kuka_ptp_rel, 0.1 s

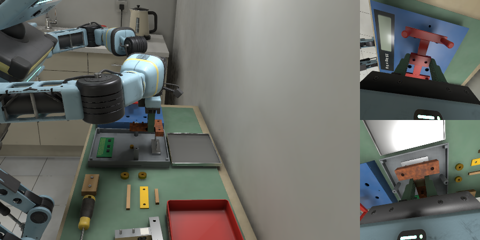R joints 128 12 -94 83 -82 88 70, 536 -13 917, 0 1 -100, 0 -100 -1, 25. L joints 125 56 -89 112 -86 93 -35, 482 272 916, 1 0 -100, 100 -1 1, 50. Torso joints 357. Base. Camera 465 -927 1393, 16 89 -43, 99 -14 9

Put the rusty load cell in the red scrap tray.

R: PTP_REL {A1 -0.07, A2 2.57, A3 -0.01, A4 0.53, A5 -0.22, A6 0.24, A7 -2.03}
R: GRIP(0.1)
L: PTP_REL {A1 -0.01, A2 0.14, A3 0.01, A4 0.06, A5 0.00, A6 -0.04, A7 -0.08}
L: GRIP(39.7)
